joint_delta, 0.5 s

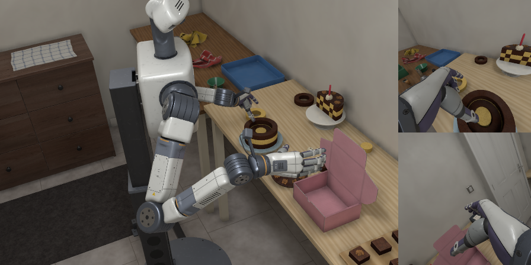R joints -28 29 53 138 -106 46 -125, 413 -391 413, 70 66 -28, 71 -67 20, 96, tips 15 -12 123, 21 106 124, 4 106 125, -13 107 122, -28 104 102. L joints -7 37 -36 133 -30 -96 118, 413 263 137, 52 -5 -85, -35 -92 -16, 70, tips 15 11 123, 15 -105 124, 7 -44 73, -10 -41 63, -21 -39 57. Torso joints 847. Base. Camera 37 -1410 1271, 6 81 -59, 99 -13 -9

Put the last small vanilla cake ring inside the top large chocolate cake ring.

R500500499499500499499500 L427616669404704658567502t500501500i500499500m500500502r500501503l500500502 B500500500
